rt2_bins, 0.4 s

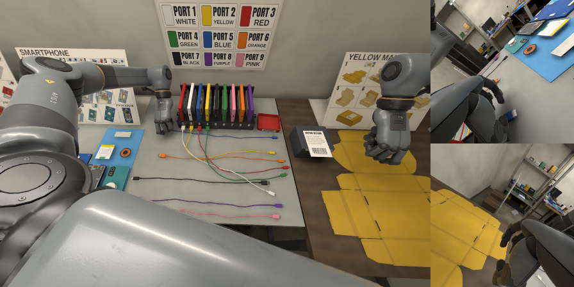R 483 -347 166, 3 -9 -100, -98 -21 -1, 13, tips 17 26 108, 26 67 109, 6 44 75, -13 40 67. L 461 359 15, -8 -13 -99, 95 29 -11, 12, tips 17 -27 108, 26 -67 109, 6 -44 75, -13 -40 67. Base. Head 18 58. Camera 116 22 581, 51 17 -84, 31 -95 0

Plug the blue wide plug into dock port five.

0 128 128 128 128 128 128 220 128 128 128 128 128 128 128 128 128 128 128 128 133 128 117 127 127 128 230 128 125 128 128 130 128 128 128 128 128 128 128 128 128 128 128 128
